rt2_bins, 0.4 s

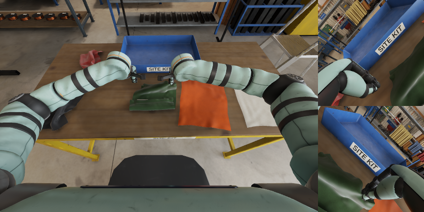R 514 -60 99, 0 6 -100, 100 1 0, 0, tips 12 35 106, 18 40 105, 4 42 106. L 514 120 106, 0 -2 -100, -100 -1 0, 0, tips 11 -40 103, 19 -40 105, 3 -41 105. Base. Head 0 55. Camera 100 0 557, 52 0 -86, 0 -100 0

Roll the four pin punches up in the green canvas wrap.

0 103 128 137 127 120 128 254 128 128 128 128 128 128 128 128 128 102 129 137 128 120 128 255 127 130 129 128 126 128 127 127 129 128 128 128 128 128
